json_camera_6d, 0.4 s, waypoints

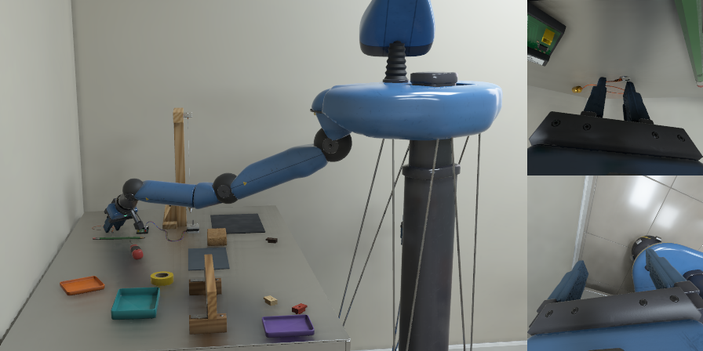R 596 277 2601, 1 97 24, 59 19 -78, 94. L -530 179 2296, -48 59 65, -74 13 -66, 30. Base. Camera 1430, -1 -98 -19
{"right": {"position": [0.596, 0.277, 2.601], "rotation": [0.806, -0.153, 0.572, 0.592, 0.186, -0.784], "gripper": 0.094}, "left": {"position": [-0.530, 0.179, 2.296], "rotation": [0.479, 0.794, -0.374, -0.737, 0.133, -0.663], "gripper": 0.030}, "base": [0.000, 0.000, 0.000]}

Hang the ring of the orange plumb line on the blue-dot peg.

{"right": {"position": [0.596, 0.277, 2.601], "rotation": [0.806, -0.153, 0.572, 0.592, 0.186, -0.784], "gripper": 0.094}, "left": {"position": [-0.530, 0.181, 2.296], "rotation": [0.480, 0.793, -0.376, -0.737, 0.132, -0.663], "gripper": 0.025}, "base": [0.000, 0.000, 0.000]}
